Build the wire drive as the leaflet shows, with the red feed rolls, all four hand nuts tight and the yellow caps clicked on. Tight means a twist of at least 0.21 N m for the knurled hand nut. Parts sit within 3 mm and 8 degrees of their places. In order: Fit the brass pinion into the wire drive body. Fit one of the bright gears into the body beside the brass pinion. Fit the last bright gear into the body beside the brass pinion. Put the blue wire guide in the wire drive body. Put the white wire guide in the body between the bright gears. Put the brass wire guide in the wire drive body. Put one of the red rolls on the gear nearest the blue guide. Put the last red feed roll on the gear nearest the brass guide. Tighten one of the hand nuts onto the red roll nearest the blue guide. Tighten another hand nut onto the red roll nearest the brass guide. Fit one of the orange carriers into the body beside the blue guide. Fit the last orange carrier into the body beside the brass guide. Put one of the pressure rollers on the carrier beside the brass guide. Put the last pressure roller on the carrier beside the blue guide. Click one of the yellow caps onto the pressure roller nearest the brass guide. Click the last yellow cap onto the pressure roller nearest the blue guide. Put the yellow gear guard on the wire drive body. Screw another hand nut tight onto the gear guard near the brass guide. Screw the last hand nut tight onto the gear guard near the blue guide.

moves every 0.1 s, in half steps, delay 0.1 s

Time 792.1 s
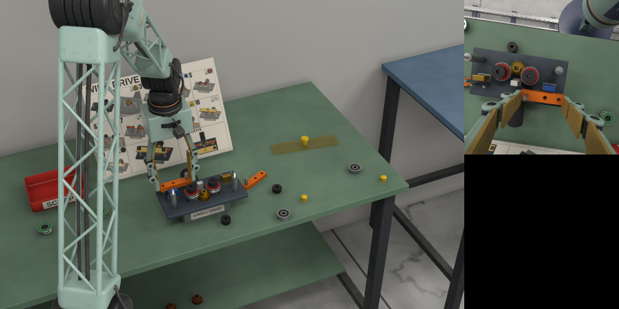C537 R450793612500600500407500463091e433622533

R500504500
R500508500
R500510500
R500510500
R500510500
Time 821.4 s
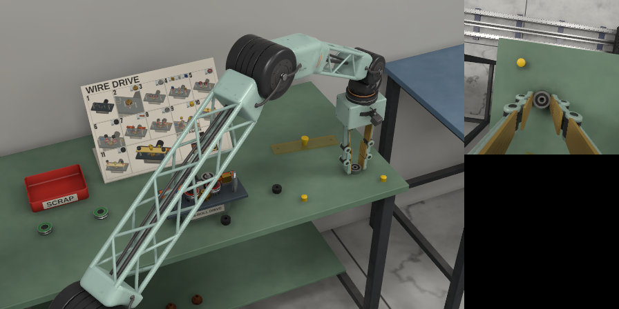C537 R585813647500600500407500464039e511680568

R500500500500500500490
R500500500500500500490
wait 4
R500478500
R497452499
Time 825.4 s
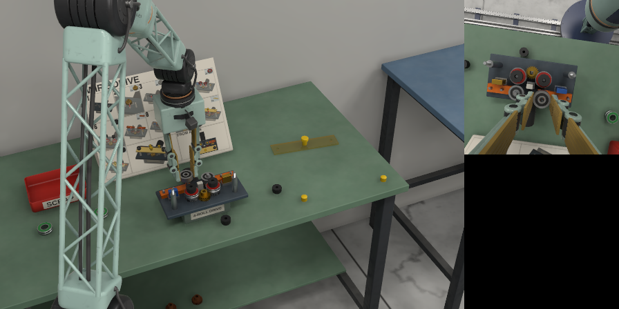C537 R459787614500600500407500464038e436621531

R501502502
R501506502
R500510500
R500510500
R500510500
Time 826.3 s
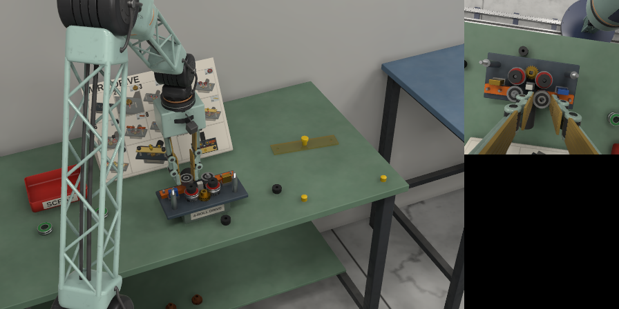C537 R459791614500600500407500464038e437623534

R500510500
R500512500
R500512500
R500508500
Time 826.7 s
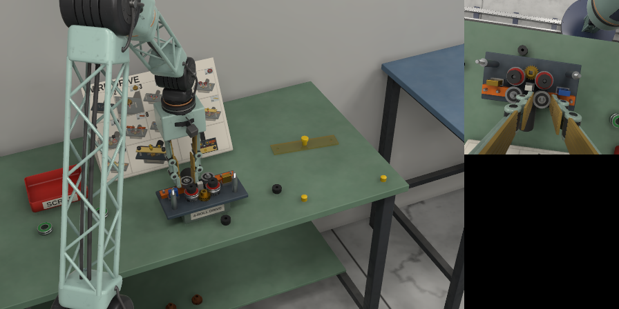C537 R459794614500600500407500464038e438624536

R500504500
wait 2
R499502498500500500514
R499502498500500500506
hold
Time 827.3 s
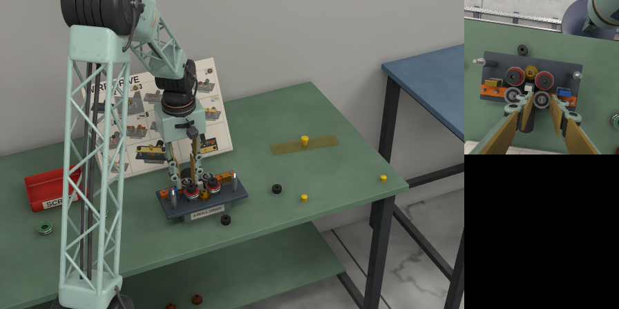C537 R459795614500600500407500464038e438624536

hold
hold
hold
R503480501
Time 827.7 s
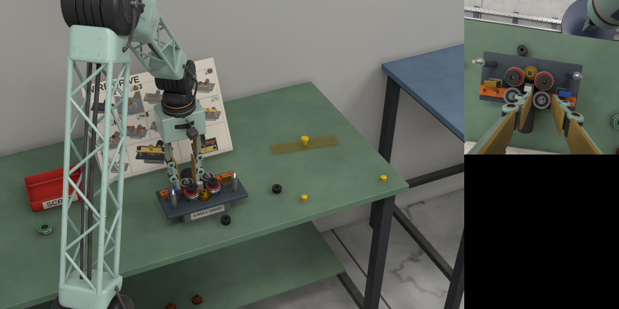C537 R459795614500600500407500464044e438624536

R511458501
R534442500
R559440502500500500503
R583448503498500501503
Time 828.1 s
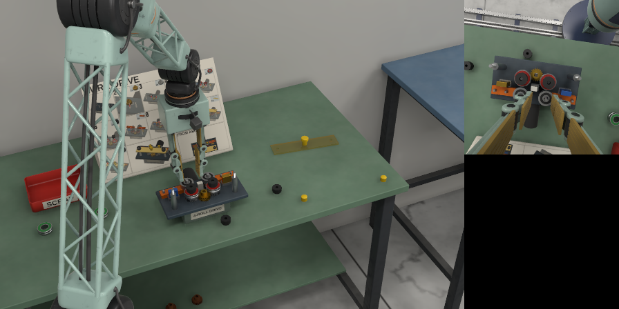C537 R463786614500600501407500464044e438622531

R595460501498500501495
R604478502
R605484500499500498491
R606494503
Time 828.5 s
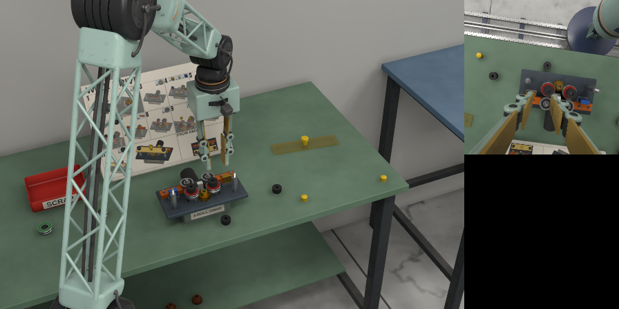C537 R484778614498600500407498464038e445621528

R606500502
R606508502
R605514500501500496496
R605520500
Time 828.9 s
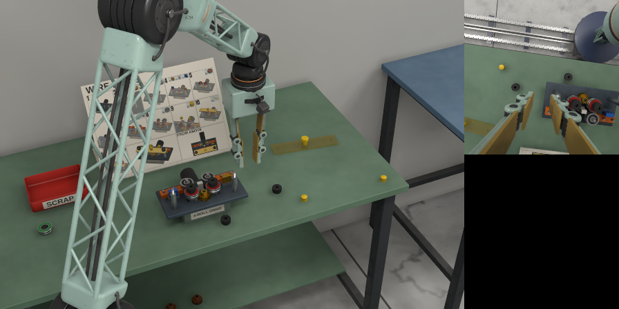C537 R506778614498600500407498464035e456625531

R604526502
R601534501
R597544500
R589556501
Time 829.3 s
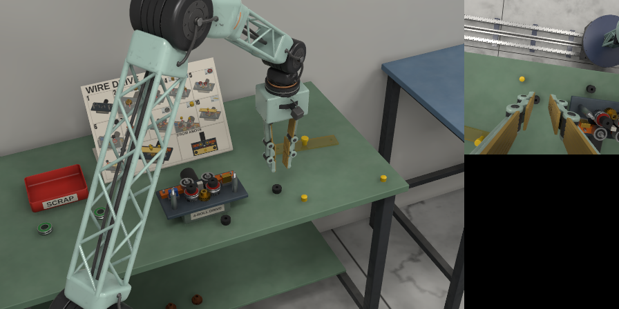C537 R527784614498600500407498464034e469631536

R578566502
R557570500
R536566501500500494500
R516552499
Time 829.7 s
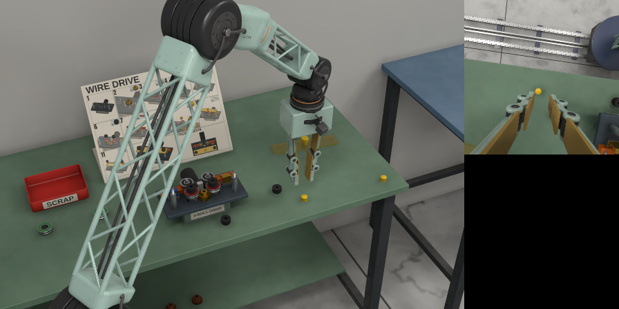C537 R542797615498600500407498464034e482640543

R506538500
R502518499
R500506500
hold
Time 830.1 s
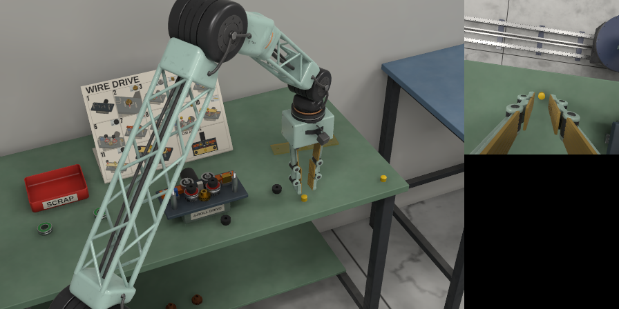C537 R543804615500600500407500464034e485643546

hold
R500514500500500500496
R500526500500500500494
R500538500
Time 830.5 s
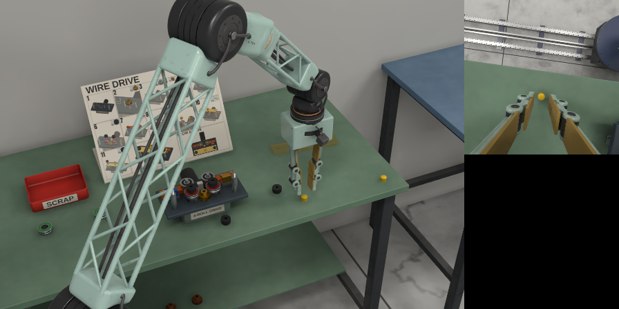C537 R543805615500600500407500464034e485643546

R500538500500500500504
R500532500
R500520500
R500510500
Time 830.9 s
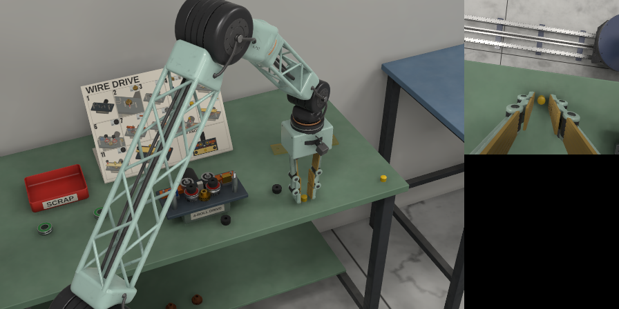C537 R543813615500600499407500464034e488647549

hold
R500500500
hold
hold
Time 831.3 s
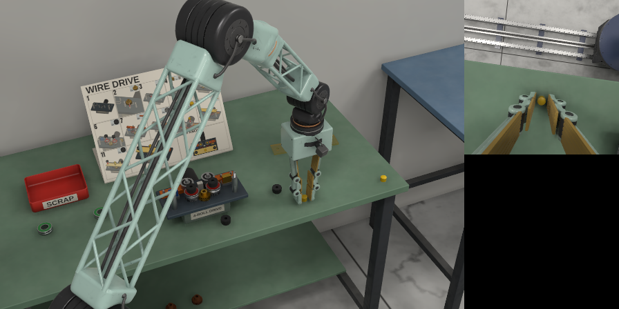C537 R543814615500600500407500464028e488647550

hold
R500500500500500500473
hold
hold
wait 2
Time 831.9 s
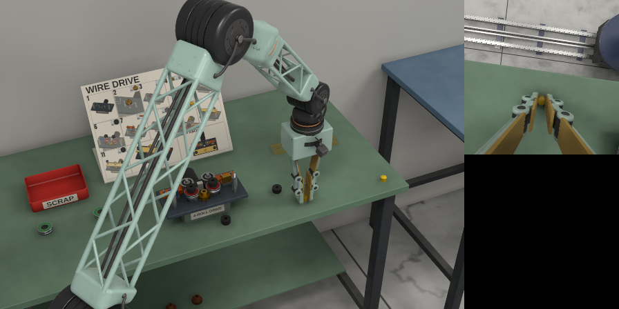C537 R543814615500600500407500464017e488647550

hold
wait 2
R500480500
R500456500
R496426499500498500500
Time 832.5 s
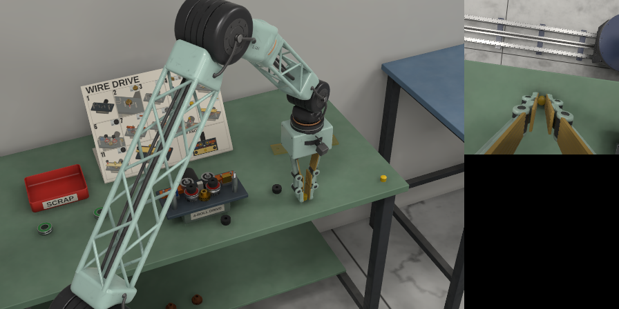C537 R543811615500600500407500464017e487647549

R490410501500496500500
R467408502498492501500
R442420504499490503500
R422436504499488503500
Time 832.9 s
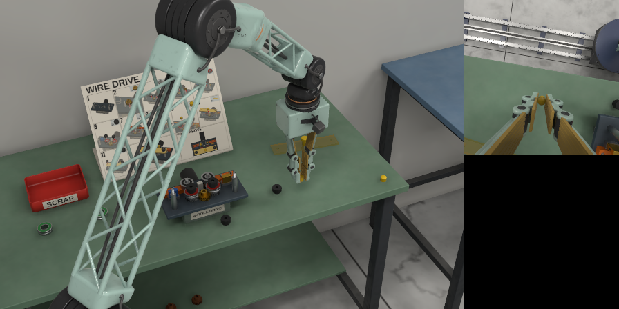C537 R538792615501600501408501460017e479638542

R410448506499486503500
R401460507499486503500
R399470505497486503500
R397476506497486503500
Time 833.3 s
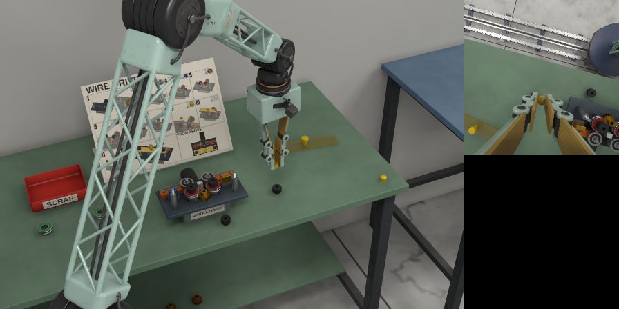C537 R519782616502600501413502451017e465630536

R396484509499488504500
R393490507499488504500
R393498507499486504500
R395508507499486504500
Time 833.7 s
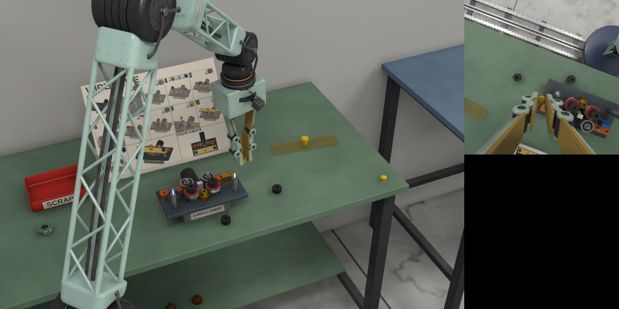C537 R497778618502600500418502443017e453625532

R399516505499488504500
R415528504500488506500
R436538504500490506500
R463540503500494506500
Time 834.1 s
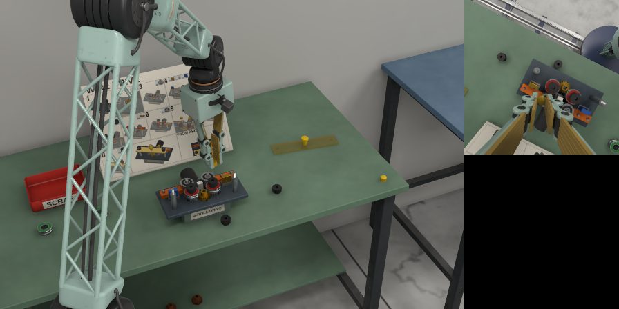C537 R477782619502600500423502436017e444623533

R485534501
R498520501
hold
hold
